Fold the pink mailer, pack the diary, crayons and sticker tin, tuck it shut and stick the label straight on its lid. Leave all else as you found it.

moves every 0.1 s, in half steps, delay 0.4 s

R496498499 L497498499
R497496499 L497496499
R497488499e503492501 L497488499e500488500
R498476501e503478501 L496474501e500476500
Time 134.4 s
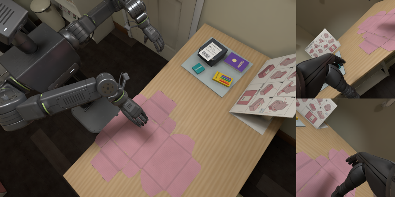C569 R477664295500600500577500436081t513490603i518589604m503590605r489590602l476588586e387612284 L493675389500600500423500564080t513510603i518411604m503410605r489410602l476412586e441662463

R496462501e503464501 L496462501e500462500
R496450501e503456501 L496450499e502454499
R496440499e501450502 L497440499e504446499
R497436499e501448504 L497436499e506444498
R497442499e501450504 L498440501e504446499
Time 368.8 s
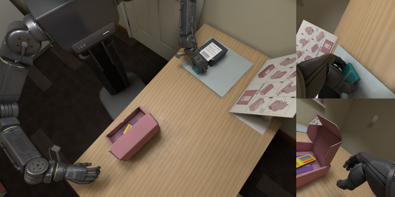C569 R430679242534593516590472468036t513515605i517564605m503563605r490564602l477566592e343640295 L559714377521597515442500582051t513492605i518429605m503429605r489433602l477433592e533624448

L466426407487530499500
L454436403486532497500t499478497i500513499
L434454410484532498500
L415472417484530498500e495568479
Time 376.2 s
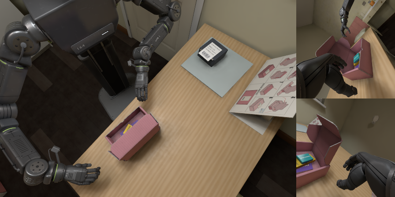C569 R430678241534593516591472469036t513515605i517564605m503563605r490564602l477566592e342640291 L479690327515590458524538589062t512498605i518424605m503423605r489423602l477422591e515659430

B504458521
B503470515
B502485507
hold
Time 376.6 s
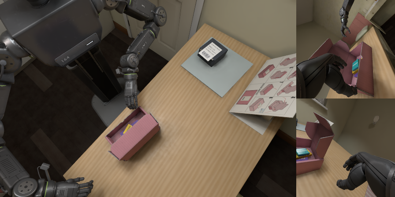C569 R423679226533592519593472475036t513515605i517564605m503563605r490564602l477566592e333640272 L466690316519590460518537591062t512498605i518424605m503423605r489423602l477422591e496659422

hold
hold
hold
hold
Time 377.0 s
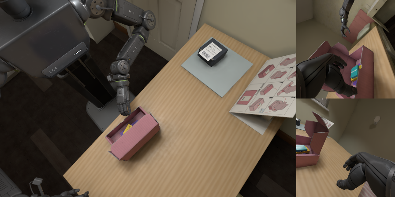C569 R420679218532592521594472480036t513515605i517564605m503563605r490564602l477566592e328640259 L459690309521590461514537592062t512498605i518424605m503423605r489423602l477422591e484659417

hold
hold
hold
R509496509t500497500i500503500m500503500r500503500l500503500 L512470489499500503500t500497500i500503500m500503500r500503500l500503501
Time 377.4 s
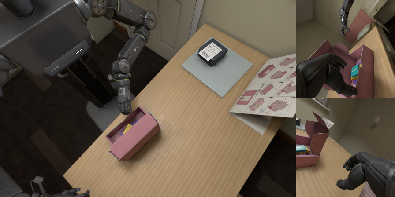C569 R421679218532593520594472480036t513515605i517564605m503563605r490564602l477566592e328640259 L460690310520590460514537592062t512498605i518424605m503423605r489423602l477422591e485659417

R516496514502498499500t500493500i500507500m500507500r500507500l501505500 L525440474501500506500t500495500i500504500m500505500r500505500l500505501
R525494519 L537412461502498508500i500504500r500505500
R530494523502498499500l500503500 L541400457503498510500t500498500i499500500m500501500
R534492528502498499500l500502500 L545394455501498511500t500490500i500505500m500502500r500502500
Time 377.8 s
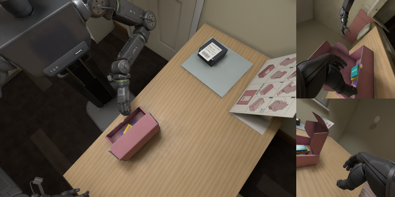C569 R421679218532593520594472480036t513515605i517564605m503563605r490564602l477566592e328640259 L459690310520590461514537592062t512498605i518424605m503423605r489423602l477422591e484659417

R536492531504498500500 L545392455501500511500t500498500i500502500
R536490531l500501500 L545392455501500511500t500492500i500505500m500503500
R538490530504496498500 L546394454501498511500t500503500i500499500m500501500
R538490530 L557400453501498515500i500499500
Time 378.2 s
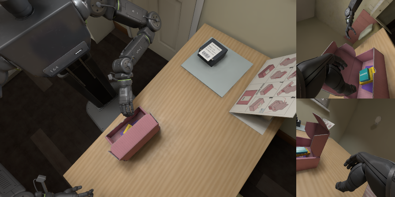C569 R424679220532592521594472480048t513509605i517570605m503569605r490570602l477571592e330641259 L464679305517591461512537592053t512494605i518428605m503428605r489428602l477427592e492656409

R538492530504496498500 L570414453503496519500
R539492532 L591440459502496526500
R538492530504498500500 L608466466503494532500
R539490532504498498500 L617492475503494537500
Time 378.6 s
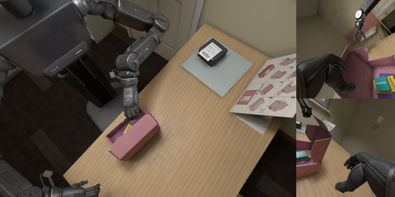C569 R431677226532592524594472481050t513508605i517571605m503570605r490571602l477572592e333643258 L473658295511592463508537593045t513488605i518431606m503430605r489429602l477427592e501650397

R539490532504498498500 L614512483503494537500
R538492530504498498500 L591542499503494532500
R537492528504496498500 L564566515503494528500
R531492527 L539592532505496522500
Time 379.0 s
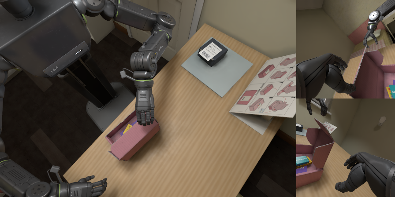C569 R438676231532591527594472482050t513508605i517571605m503570605r490571602l477572592e337644258 L488647287498594465501535594049t512492605i518430605m503430605r489429602l477427592e507642391

R528492524502498499500 L522604540503496519500
R526492520502498499500 L514602542501496515500
R523494520 L507588537502498513500
R513496513 L505556524502498508500
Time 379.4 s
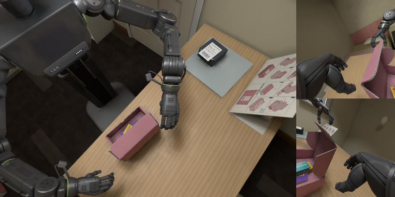C569 R445675236532590529594472483050t513508605i517571605m503570605r490571602l477572592e342646257 L505652285479592467491532594049t512492605i518430605m503430605r489429602l477427592e507641393

hold
hold
L496500502
hold
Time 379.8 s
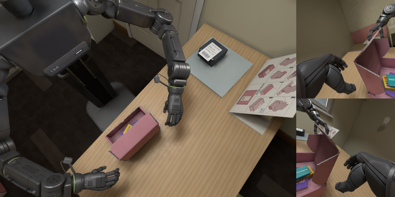C569 R450674240532590531595472484050t513508605i517571605m503570605r490571602l477572592e346647257 L508670292470590468485529595049t512492605i518430605m503430605r489429602l477427592e504645401

hold
hold
hold
L496498500
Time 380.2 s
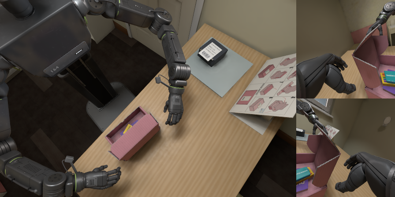C569 R451673241532590531595472484050t513508605i517571605m503570605r490571602l477572592e346648257 L508673293468589468484528595049t512492605i518430605m503430605r489429602l477427592e503646402

hold
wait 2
R513498516r500499500l500499500 L483498488r500501500l500502500
R527498531502502499500t500505500i500497500m501498500 L469498478498500501500t500495500i500502500m500502500
R537498542501502497500t500501500i500499500m500499500 L457498468497498499500t500499500i500501500m500501500
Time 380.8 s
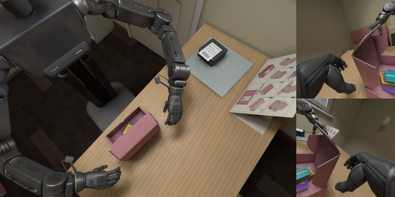C569 R451673241532590531595472484050t513508605i517571605m503570605r490571602l477572592e346648257 L508674293468589468484528595049t512492605i518430605m503430605r489429602l477427592e503646402

R535498543501504497500t500507500i500496500m500498500r500494500l500495500 L457498468496496500500t500493500i500503500m500502500r500506500l500505500
R522498534498514496500t500501500i500498500m500498500r500498500l500498500 L465500480495484498500t500499500m500502500r500502500l500502500
R508498525497524495500t500505500i500497500r500496500l500496500 L474500493493474499500t500497500r500504500l500504500
R500500518499532494500t501519496i500489499m500493499 L479498502493466499500t501483497i500510499m500506499r500502500
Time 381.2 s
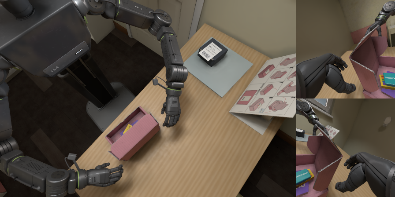C569 R453673243532589531594471484049t513509605i517570605m503570605r490570602l477572592e348648257 L505674291468589468484528595049t512491605i518430605m503430605r489430602l477429592e503647400

R497498517499534494500t500502500i500498500m500499500 L481498503490462498500t500499500i500502500m500502500
R497498517499534494500t501515497i500492499m500494499 L484498504490462498500t501492498i500505499m500504499
R499498516498534492500t501491501i501503500m500501500 L485500505490462498500t501506501i500499500m500501500r500501500e450550507
R499500516498536492500t501492501 L479502513487472496500t501505500
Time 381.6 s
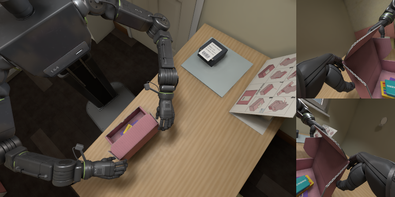C569 R458673249537589527592469475041t513514605i517566605m503567605r490566602l477568592e349651259 L499674287473588462475531591041t513487605i518433605m503433605r489434602l477432592e500650399

R497500517498534492500t501489501m500501500r500499500l500499500e500546549 L473506522480482492500t501507501r500501500l499501500
R489504523494526487500t502493500i500501500e489542553 L469510531475494490500
R481506530491516482500t502499500i500501500m500501500e472536556 L469514536474500488500
R471510532487506478500t502508499i499498500m500499500r500499500e457528557 L471518535474506488500
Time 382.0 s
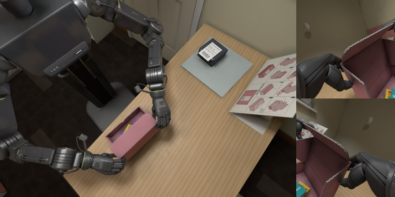C569 R458673251546587518583465456030t512520604i518561605m503563605r490565602l477567592e346656264 L497674287483586452455537581032t512482604i518438605m503437605r489435602l477434592e493658401

R470514533486500476500t502516498i499494500m500498500l500499500e451518554 L471520532476510488500t501500500r500501500l500501500
R469518531486494476500t503523495i499490498m500495499 L473526531477514489500t501492499i500504500m500501500r500506500l500505500
R471520531488490477500t501498500i500501500m500499500 L475530530478516491500t501483497i500508499m500504499
R472524530488486477500t501491502 L477534530476516492500t502476494i499513498m500506499r500504500
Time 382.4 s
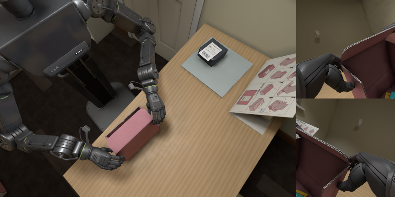C569 R457674255555583507572457446040t511512604i518564605m503564605r490564602l477566592e344663273 L492675292490579439454551573038t512487605i518436605m503437605r489436602l477435592e484664409

R471526528488486477500t501486503i501505501r500499500 L479536529476518492500t502482496i499511498m500504499
R473528527490484476500t501491502 L480536526477520494500t501493499m500504500r500502500l500503500
R474530524491482478500t502495500 L481538525479520493500t500504502i500507499r500505500l500505500
R476534523492480479500t502497500 L483540524481520494500t499507503i500506500m500501501
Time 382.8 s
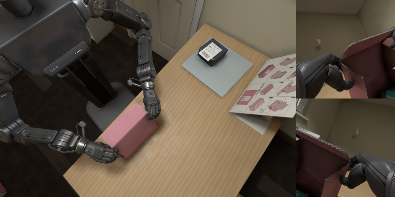C569 R451676260567575503567442453024t512524603i517559605m503561604r490564602l477565592e334665281 L487678297490570429464564568027t512478603i518438605m503439604r489441602l477439592e479664417

R479534520494480479500t502499500i500499500 L486542521483520497500t499507502i501504500
R479536517495480480500t502501500 L488542520488518499500t500506501i500502500m500499500
R481536516495480482500t502503500 L490540516493514499500m500499500
R481538516496482488500t502504500 L493530513
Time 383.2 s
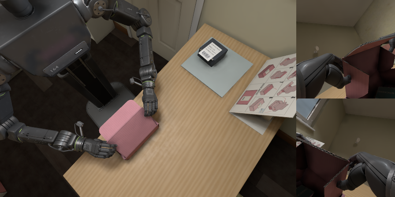C569 R447681265576565506562430464038t512512605i518563605m503562605r490563602l477565592e327663283 L484684301484559421474575561015t513470602i517441605m503443604r489444602l477443592e479661422

R485536514499486494500t502504499 Lt501502501i500502500
R489524510t501504499 L499506503502502499500
R496512504500496500500 Lt501502500
Rt501502500 Lm500499500
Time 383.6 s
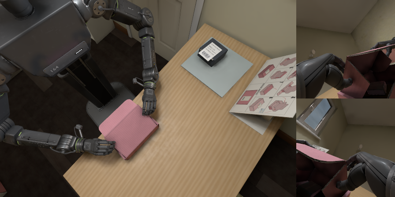C569 R444688268582556513557422474038t513512605i518562605m503562605r490563602l477565592e326659280 L481691304476554419481579558023t512477604i518440605m503442605r490446602l477444592e481660421

hold
Rt500501500r500498500l500498500
Rt500505500i500496500m500499500r500495500l500495500
R499500503499500498500t500510499i499494499m500498500
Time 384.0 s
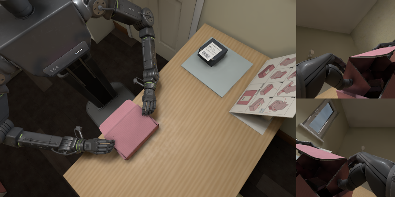C569 R442691269582554517557421477035t513516604i518564605m503563605r490563602l477565592e327659278 L481692304475554420482579559025t512479604i518441606m503442605r490446602l477444592e482660421

R497504504496500496500t500511498i499493499m500497500 L499504503496500497500
R497508504494500492500t501507499r500498500l500498500 L497508504492500493500
R496512504491500491500t501502500i500495500r500498500l500497500 L496510504491500491500t500503501i500496500m500497501r500490500l500491500
R496510504492498493500t501499500i500497500l500498500 L494506505493500490500r500491500
